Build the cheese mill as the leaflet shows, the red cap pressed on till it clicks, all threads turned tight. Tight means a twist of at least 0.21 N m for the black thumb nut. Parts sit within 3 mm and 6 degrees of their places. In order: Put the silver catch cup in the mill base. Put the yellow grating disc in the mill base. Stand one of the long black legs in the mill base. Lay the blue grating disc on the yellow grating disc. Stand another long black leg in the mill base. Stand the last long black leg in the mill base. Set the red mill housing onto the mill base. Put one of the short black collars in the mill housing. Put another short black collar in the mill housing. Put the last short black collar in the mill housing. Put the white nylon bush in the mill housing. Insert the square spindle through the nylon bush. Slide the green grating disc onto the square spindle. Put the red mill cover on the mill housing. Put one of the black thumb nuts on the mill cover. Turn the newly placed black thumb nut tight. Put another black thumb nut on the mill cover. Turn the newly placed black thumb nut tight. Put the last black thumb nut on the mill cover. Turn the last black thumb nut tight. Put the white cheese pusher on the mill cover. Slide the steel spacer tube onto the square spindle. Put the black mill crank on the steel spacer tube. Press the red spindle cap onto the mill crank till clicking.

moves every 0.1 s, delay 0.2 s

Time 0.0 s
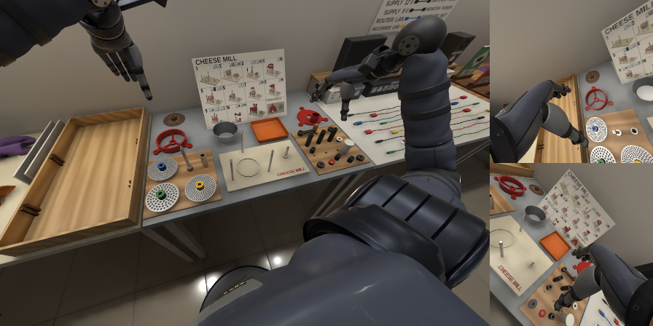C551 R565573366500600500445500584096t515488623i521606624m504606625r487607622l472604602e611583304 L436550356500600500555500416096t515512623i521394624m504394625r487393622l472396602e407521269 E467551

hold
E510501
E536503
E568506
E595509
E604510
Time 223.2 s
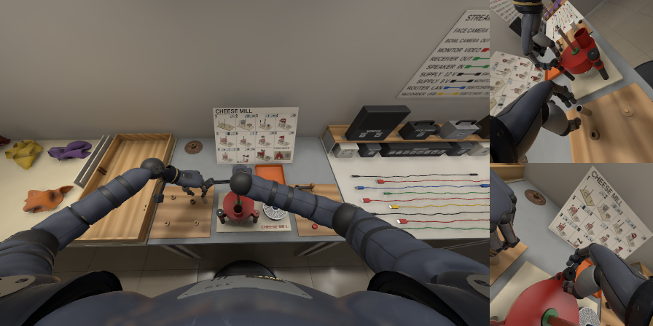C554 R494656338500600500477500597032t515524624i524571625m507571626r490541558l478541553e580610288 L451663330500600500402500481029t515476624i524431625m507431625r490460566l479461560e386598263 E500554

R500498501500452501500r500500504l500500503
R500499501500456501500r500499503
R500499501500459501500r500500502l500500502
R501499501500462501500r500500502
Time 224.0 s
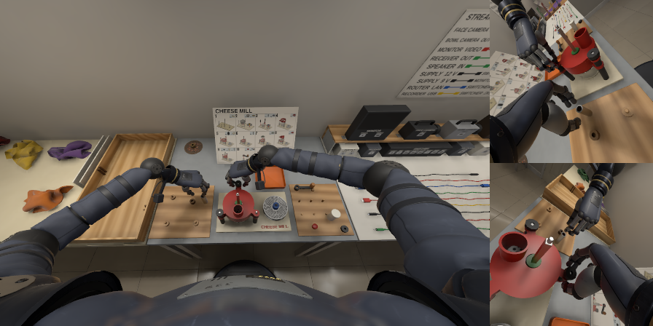C554 R495656338501600501400501499032t515523624i523570625m507571626r490540566l478540559e585586306 L451663330500600500402500481029t515476624i524431625m507431625r490460566l479461560e385598263 E500554

R499499500500450501500t500505499i500497499m499497499r500500499
R499499500501449500500t500504500i500495500m500494500r499500500
R499499500500459500500t500504500e455490511
R500499500500475499500t500498500
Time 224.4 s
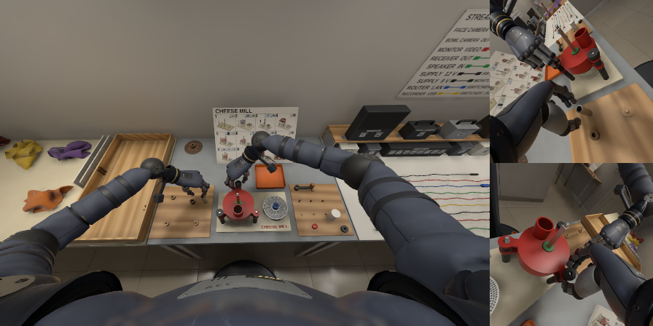C554 R494656338499600500424499435028t515525624i523569625m506569625r490540566l478540559e567586310 L451663330500600500402500481029t515476624i524431625m507431625r490460566l479461560e385598263 E500554

R500500500500499499500t500504499i500501500m500499499
R501501499500522499500t500510498i500498499m499497498r501500497l501500498
R503501499500540500500t500508498m500498498
R502500499500549500500l501500497e550505488
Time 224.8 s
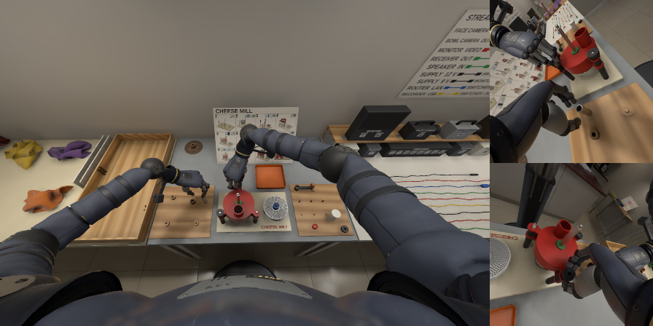C554 R495656338500600500435500424024t514526624i524566625m506565625r490540566l478540559e566585311 L451663330500600500402500481029t515476624i524431625m507431625r490460566l479461560e386598263 E500554

R501500499500549500500t503507498i499497499m500497499r500500497
R501500498500545500500t504508499i499496499m500495499l500500498
R500500498500540501500t504510498i499494499m499494498r500500497l500500498
R500500498500537501500t504512497i499494498m500493497r500500497l500500498
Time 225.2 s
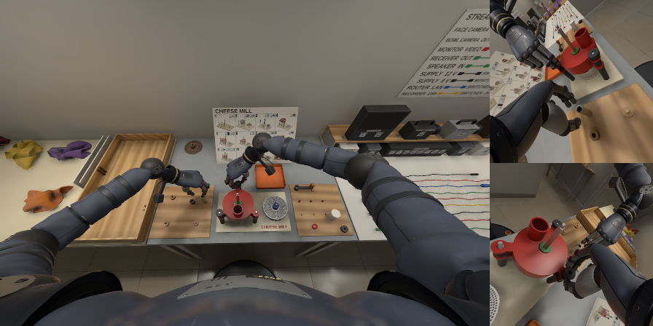C554 R494656338500600500403501476022t513529623i524567625m506566625r490540562l479540556e583586306 L451663330500600500402500481029t515476624i524431625m507431625r490460566l479461560e385598263 E500554

R500500498500536501500t503513496i499494498l500501498e515507489
R500500498500536501500t503515496i499492498m500492498r500501497l500501498
R499500498500538501500l500501498
R499500498500540500500l500501498
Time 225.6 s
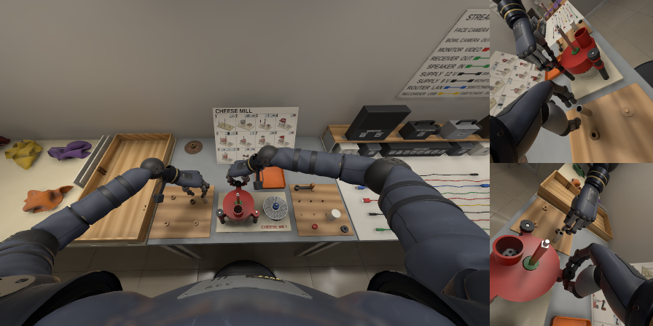C554 R495656338500600500405500531021t514529623i523566625m506565624r491540559l479540553e590589302 L451663330500600500402500481029t515476624i524431625m507431625r490460566l479461560e386598263 E500554

R499500498500545500500r499501499
R499500499501552500500
R499500499501556500500
R499500499500556500500t503513496r500501499e455529485
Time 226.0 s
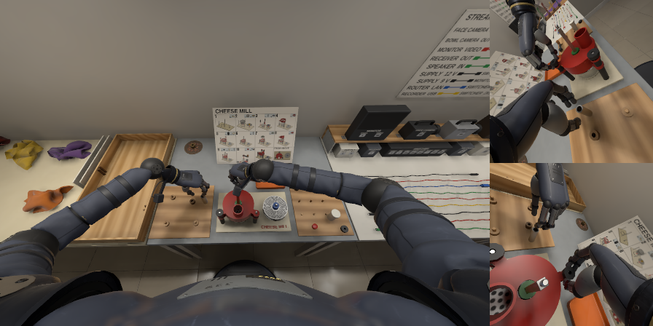C554 R495656338500600499442500581021t514529623i524566625m506565625r490541557l478541551e584604293 L451663330500600500402500481029t515476624i524431625m507431625r490460566l479461560e385598263 E500554

R499500500500549500500t501507499i500496499m500497499
R499499500501538499500t499500500i500501500m500501500r500499500
R499499500501516499500t500499500i500502500m500502500r500499501
R499500500501492500500t500498500i500503500m500503500
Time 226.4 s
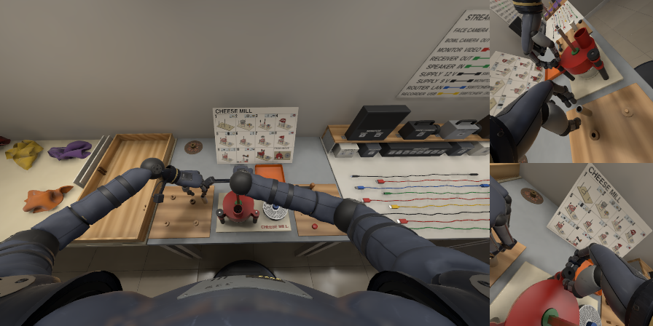C554 R495656338499600500514500599022t515528624i524566625m506564625r490542556l478542551e567613287 L451663330500600500402500481029t515476624i524431625m507431625r490460566l479461560e386598263 E500554

R500500500500470500500t501498500i500503500e530488508
R501500500500454500500i500501500m500502500
R501499500500446500500
R500499500500444500500e540466518
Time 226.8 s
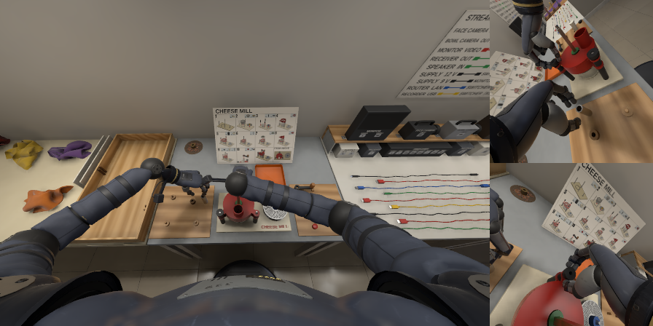C554 R494656338500600500492500600028t514526624i524569625m506568625r490541557l478542551e577609290 L451663330500600500402500481029t515476624i524431625m507431625r490460566l479461560e386598263 E500554

R500499500500448501500m500501500r500500501l500499501
R500499500500454501500t500499500i500501500r500500503l501498503
R500499500500458501500m500501500r500500504l501497503
R501499501500462501500
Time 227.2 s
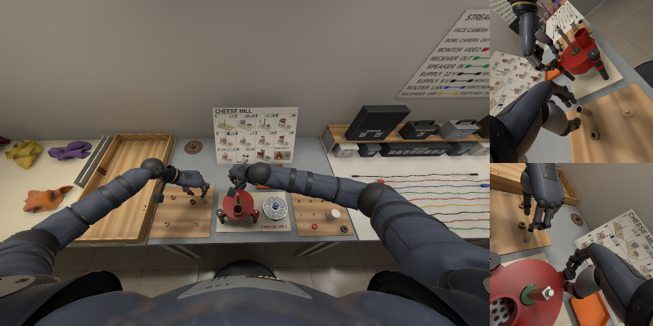C554 R494657337501600500424500564029t514525624i524569625m506569625r490541558l478541552e589595298 L451663330500600500402500481029t515476624i524431625m507431625r490460566l479461560e386598263 E500554

R501499501500464501500t501499500m500501500r500500503l500500502e494471521
R500500501500465501500r500500503l500501504
R500499502500464500500t501499500r500500503
R499499501500461500500
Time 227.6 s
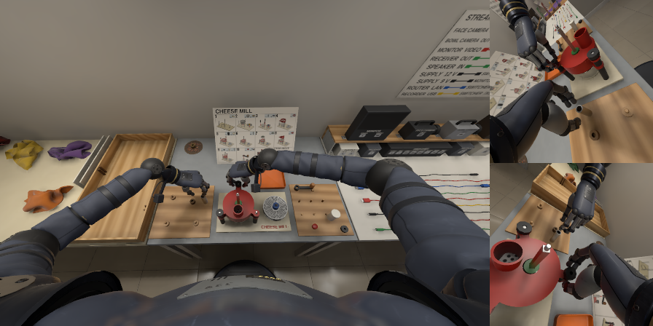C554 R495656338500600501401500513030t515524624i524570625m506570625r490541562l479539555e587583306 L451663330500600500402500481029t515476624i524431625m507431625r490460566l479461560e386598263 E500554

R499499500500458500500t500502500i500498500m500497500r500499503l500500502
R499500499500452500500t500504500i500499500m500498500r500499501
R499500500500449500500t500502500i500498500m500497500r500500501e450495513
R499499500500457500500t500503500i500496500m500496500
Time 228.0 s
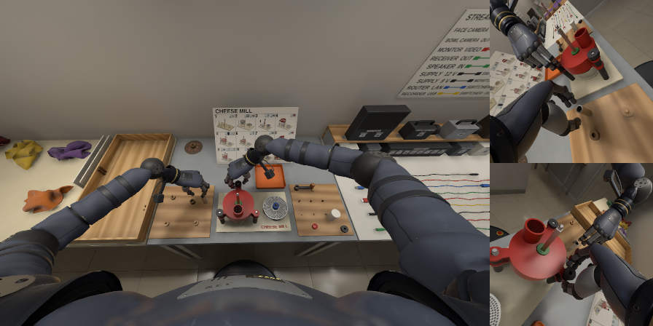C554 R495656338500600501411500454029t515525624i524569625m506569625r490540565l478539559e574585310 L451663330500600500402500481029t515476624i524431625m507431625r490460566l479461560e385598263 E500554

R499499500500470500500t500502500i500499500m500498500
R501500500500494499500t500509498i499497499m500496498r500500498l501500498
R502500500500518499500t501515496i499495498m500494497r500500497
R502500500500538499500t501516495i499494498l501500497e540503493
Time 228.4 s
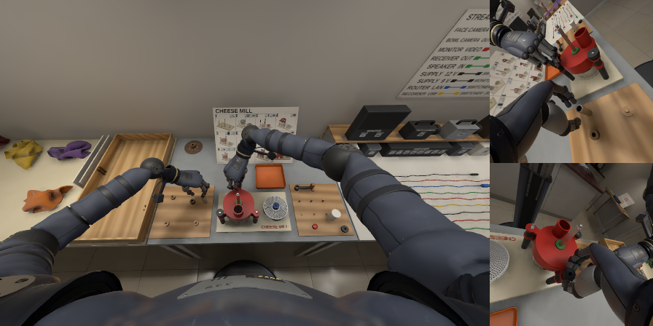C554 R494656338499600500447499415025t516526624i524567625m506566625r490540566l478539559e562583312 L451663330500600500402500481029t515476624i524431625m507431625r490460566l479461560e386598263 E500554

R501500500500549500500t502515496i499493499m500492498r500500497
R501500499500548501500r500500497l500500498
R501500499500543500500l500500498e536495492
R501500500500540500500r500500497l500500498
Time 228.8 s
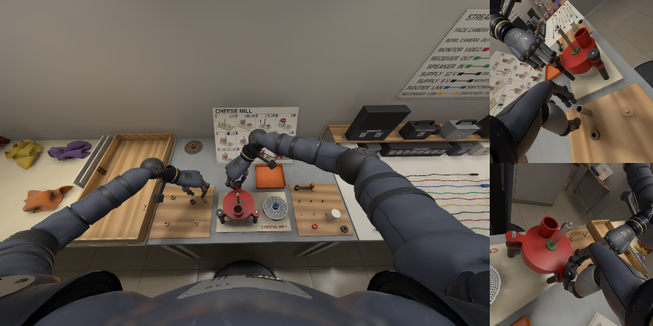C554 R494656338500600500409500458022t514529623i523566625m507566625r490540562l479539556e579585309 L451663330500600500402500481029t515476624i524431625m507431625r490460566l479461560e385598263 E500554

R501500499500538501500e522498492
R501500499500536501500t504514496i499493498m499492497r500501497l500501498e517512486
R501500499500535500500
R501500499500537500500e505526481
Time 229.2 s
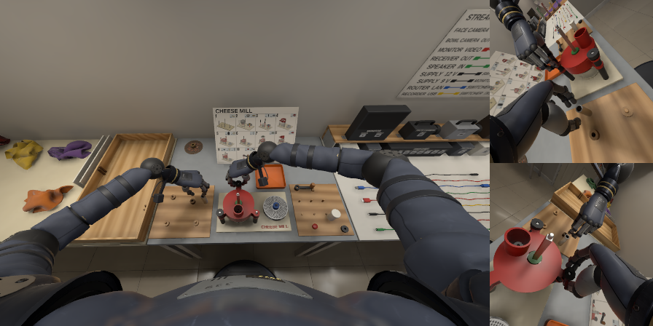C554 R495656338500600500401500515022t514529624i523566625m507566625r490540559l479540554e589585305 L451663330500600500402500481029t515476624i524431625m507431625r490460566l479461560e386598263 E500554

R500501499500539500500r499501498l500501498
R500500499501542500500
R500500499501548500500
R500500499500554500500r500502499e469535482
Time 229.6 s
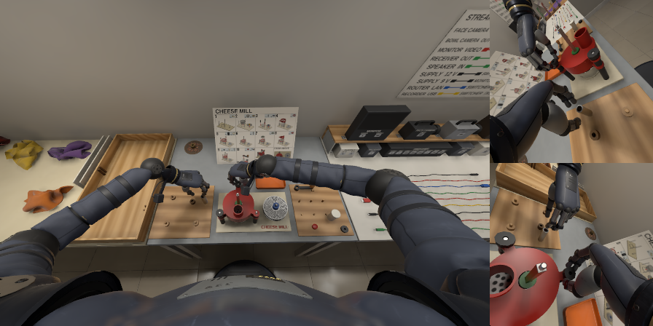C554 R494656338499600499424500565022t516529624i524566625m506566625r490541557l478541552e589597296 L451663330500600500402500481029t515476624i524431625m507431625r490460566l479461560e386598263 E500554

R500500500500556500500
R500500500500553499500t501509498i499494498m500495498r500501500
R500500500500543499500t500502500i500499500m500499500r500499500
R500500499500530499500t499500500i500501500m500501500e470508496
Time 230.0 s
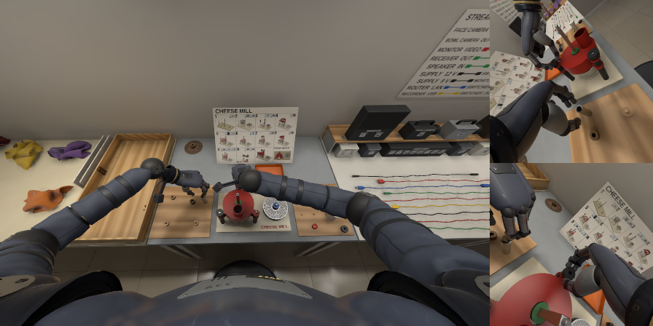C554 R494656338498600500492500600021t516529624i524566625m506565625r490543556l478541551e573611289 L451663330500600500402500481029t515476624i524431625m507431625r490460566l479461560e386598263 E500554

R500500499500515499500m500501500
hold
hold
Rt501501500
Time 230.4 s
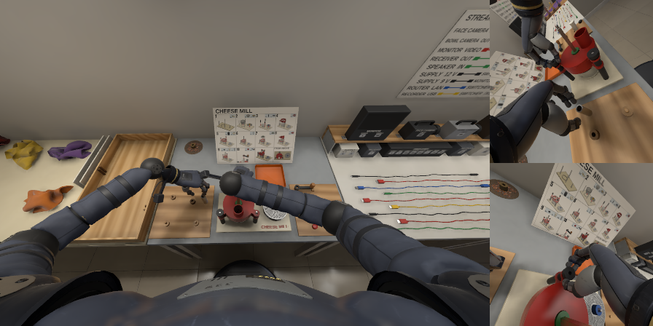C554 R494656337499600500528500596024t515528624i524568625m506567625r490542556l478541551e565613288 L451663330500600500402500481029t515476624i524431625m507431625r490460566l479461560e386598263 E500554

R500500500500496500500t501498500i500502500m500503500
R500500501500486500500i500503500
R500500501501474500500t501497499
R501499501501459500500t500498500i500501500r500499502l500499501
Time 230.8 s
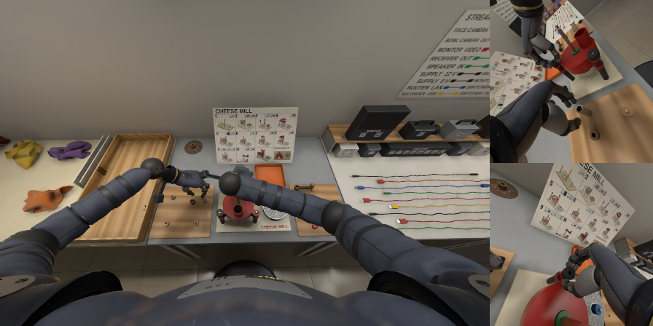C554 R494656338499600500519500598027t516527624i524570625m506569625r490542556l478541551e568612288 L451663330500600500402500481029t515476624i524431625m507431625r490460566l479461560e386598263 E500554

R501499500500449500500i500499500m500501500r500498506l500499503e545475513
R501500499500445500500t499499501i500499500r500499505l501497504
R501500500500446500500l501499505
R500499500500451501500t499499500m501500500r500500502e523462522
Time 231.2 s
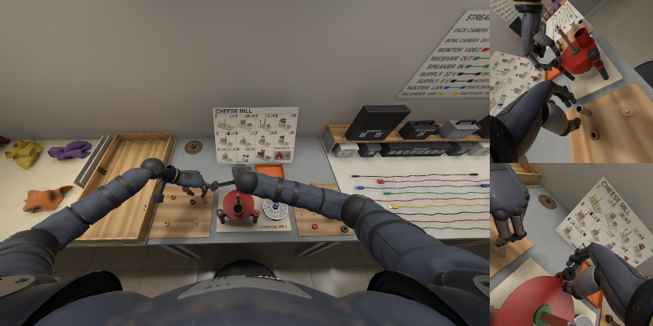C554 R494656338500600500461500592030t516524624i524570625m506570625r490540559l478540553e584603293 L451663330500600500402500481029t515476624i524431625m507431625r490460566l479461560e385598263 E500554

R500499500499456501500r500500502l500500503
R500499501499460501500r500500502
R501499502500464501500r500500502l500500502
R501499501500466501500r500500502
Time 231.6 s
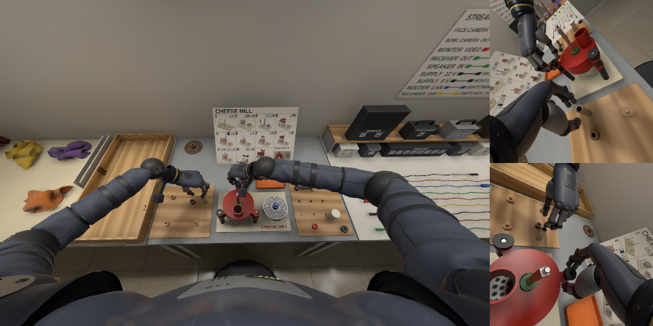C554 R494657337501600500410501544031t515524624i524570625m507570625r490540563l479539557e589587303 L451663330500600500402500481029t515476624i524431625m507431625r490460566l479461560e386598263 E500554

R500499501500466500500r500500502
R499499501500463500500r500500502
R499499500500460501500
R499500499500455500500t500502500i500499500
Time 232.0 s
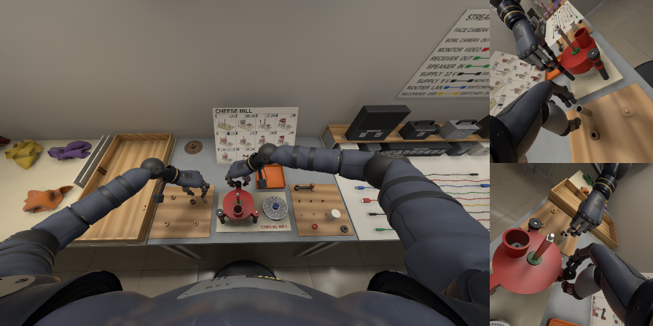C554 R495656338500600501400501493032t515523624i524570625m507570625r490540565l478539559e583584308 L451663330500600500402500481029t515476624i524431625m507431625r490460566l479461560e385598263 E500554

R499500500500450500500t500507499i499497499m500497499r500500499l501500499
R499499500500452500500t500504500i500495500m500496500r500500501l501500501
R499499500500462500500t500503500r500500501
Rt500498501m500497501r500500501l500500501
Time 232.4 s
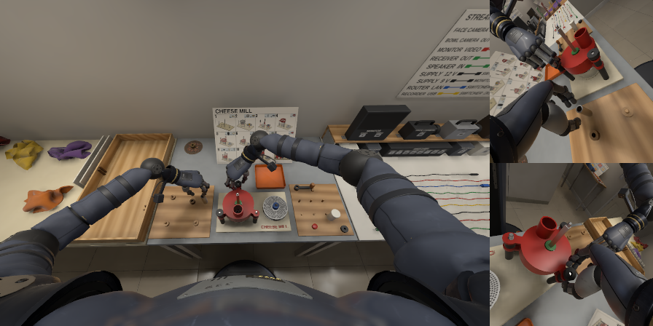C554 R494656338499600500428499431027t515527624i523568625m507569624r490540565l479539559e566585311 L451663330500600500402500481029t515476624i524431625m507431625r490460566l479461560e385598263 E500554

R500500500500506499500t499504499i500501500m499500500r500500499e505497501
R501500500501528499500t500511497i499498499m499497499r500500497l500500498
R502500500501545499500t500513497l501500497
R502500499500550500500t501509498m500498499r500500497e549502489
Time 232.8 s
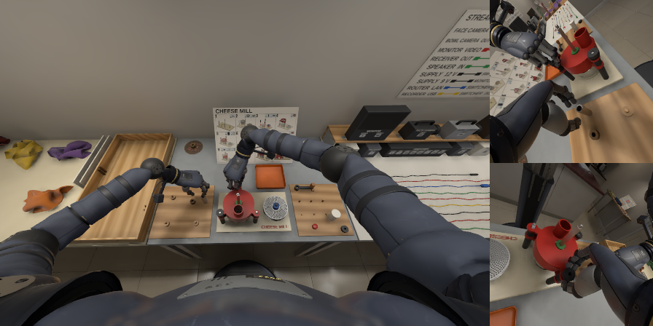C554 R494656338500600500431500427024t515527624i524566625m506566625r490540565l479539559e567584312 L451663330500600500402500481029t515476624i524431625m507431625r490460566l479461560e386598263 E500554

R501500499500546501500t501509498i499496499m500496498r500500497l501500497
R500500500500543501500t502510497i499494498m500494497r500500497
R500500500500540501500t502512497m500493497r500500497l500500498
R500500499500537501500t502513496i499493498r500500497l500500498e519508488
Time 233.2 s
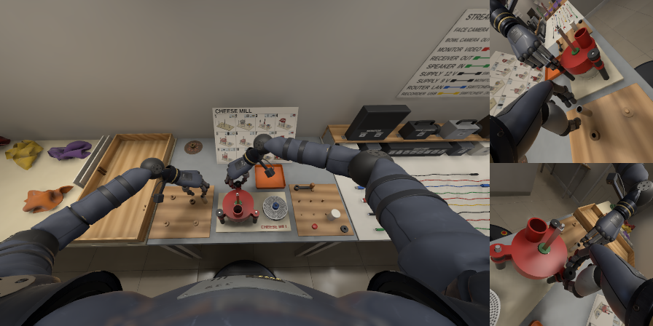C554 R494656338500600500402500481022t515529624i523566625m506567625r490540562l479539556e584584308 L451663330500600500402500481029t515476624i524431625m507431625r490460566l479461560e385598263 E500554

R500500499500536500500t502514496i499493498m500492497l500500498e513520483
R500500499500537500500t502512497i499494499m500493498r500501497l500501498
R500500499500538500500t503514497i499493499m500492498l500501498
R500500500500540500500
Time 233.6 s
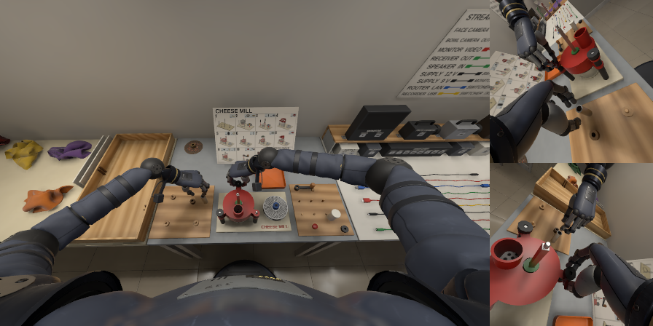C554 R494656337500600500407500536022t515529624i523566625m506566624r491540559l479539553e590589302 L451663330500600500402500481029t515476624i524431625m507431625r490460566l479461560e385598263 E500554

R500500500500547500500i499492498r499501499l500501499
R500500500500553500500l500501499
R500500500500556500500t501512496i499493498m500493497r499501499e461534482
R500500500500555499500t501509497i499495498m500495498r500501499
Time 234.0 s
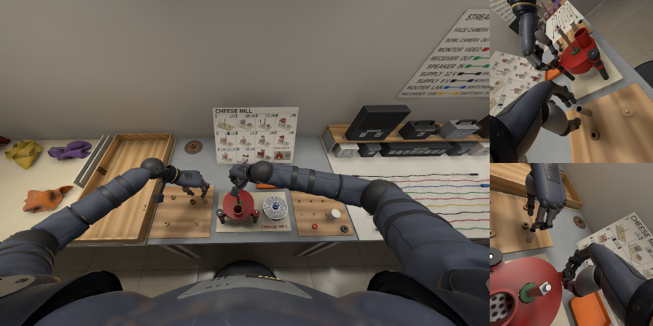C554 R494656338499600500448500585021t516529624i523566625m506566625r490541557l479541552e583604292 L451663330500600500402500481029t515476624i524431625m507431625r490460566l479461560e386598263 E500554

R500500500500546499500t500504499i500498499m500498499
R500500500500532499500t500499500i500501500m500501500r500499501
R501500500500508499500t500498500i500503500m500503500r500499501l500500501e490500501
R501500499500484499500t501498500i500504500m500504500
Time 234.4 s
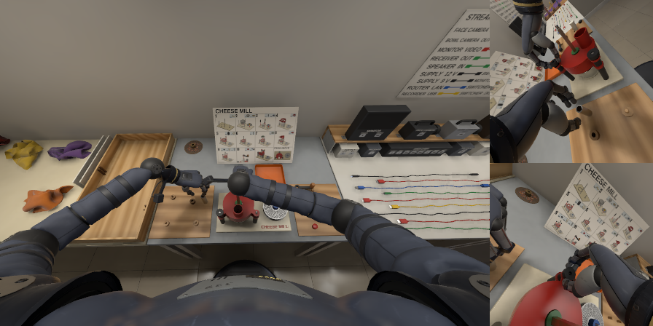C554 R494656338498600500517500598023t515528624i524566625m506566625r490542556l478541551e567614287 L451663330500600500402500481029t515476624i524431625m507431625r490460566l479461560e386598263 E500554

R501500500500464499500t501498500i500504500
R501501500500451499500i500502500m500501500e543479512
R502500500500446499500t500498500r500500501l501499501
R501500499500445500500r500500502l501499502e537465519
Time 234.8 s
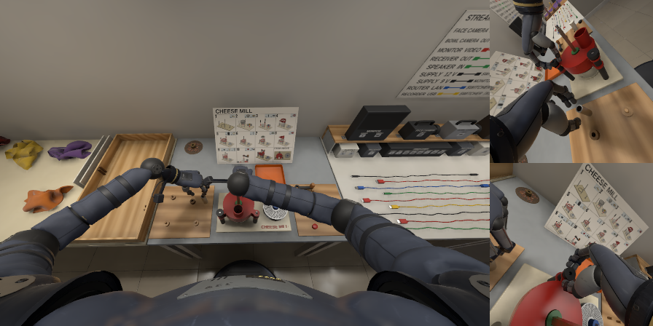C554 R494656338499600500486500599030t516525624i524570625m506570625r490541557l478541552e578608291 L451663330500600500402500481029t515476624i524431625m507431625r490460566l479461560e386598263 E500554

R500500499500449501500l501499504
R500500500499455501500t499499500m500501500r500501504l500499503
R500499500499459500500r500500504l500500503
R501499501500462500500r500500504l500500503
